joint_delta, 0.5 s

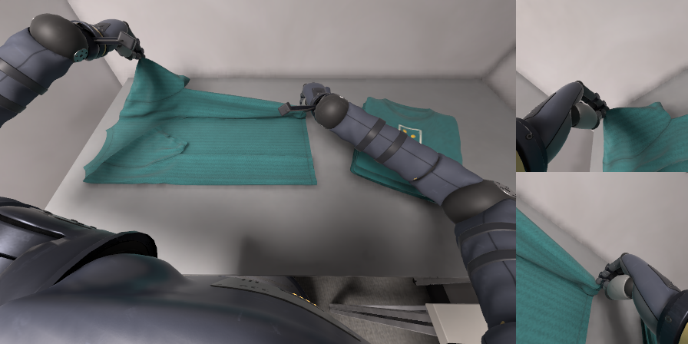R joints 66 19 -74 92 15 -61 63, 658 31 68, 40 12 -91, 87 26 42, 0, tips 13 56 118, 20 55 125, 2 57 125, -12 51 122, -27 53 109. L joints 4 82 8 110 44 -52 46, 564 513 202, 45 14 -88, -84 -26 -47, 0, tips 14 -51 120, 22 -55 126, 4 -51 124, -13 -47 122, -27 -49 109. Torso joints 593. Base. Head 17 57. Camera 117 21 491, 52 16 -84, 29 -96 0

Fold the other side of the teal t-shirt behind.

R500500500499500501500500t506520487i500481491m503488495r500500500l500500500 L518500481496499504500500t506475484i498524488m500508496r500500500l499499500 B500500500 E499500
